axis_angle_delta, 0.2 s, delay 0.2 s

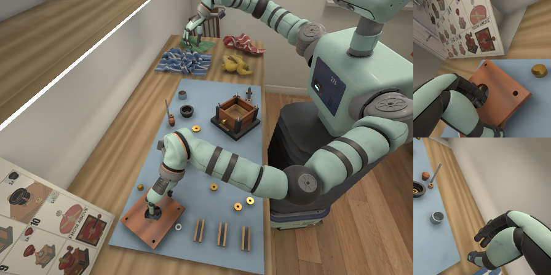R 570 -320 202, 0 0 -100, 97 26 0, 17, tips 12 24 105, 18 54 105, 3 54 105. L 704 312 37, 0 0 -100, -66 -75 0, 38, tips 13 -5 105, 18 -55 106, 3 -55 106. Camera 598 555 594, -6 -65 -76, -100 9 0

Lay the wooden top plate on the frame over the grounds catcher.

right position: 0.0 0.0 0.0; gripper: 1.7; thumb: 0.0 0.0 0.0; index: 0.0 0.0 0.0; middle: 0.0 0.0 0.0
left position: -0.4 -0.4 1.9; rotation: 0.03 0.10 -0.99 1.0; gripper: 2.1; thumb: 0.1 -2.2 -0.3; index: 0.0 1.2 -0.4; middle: 0.0 0.3 -0.3
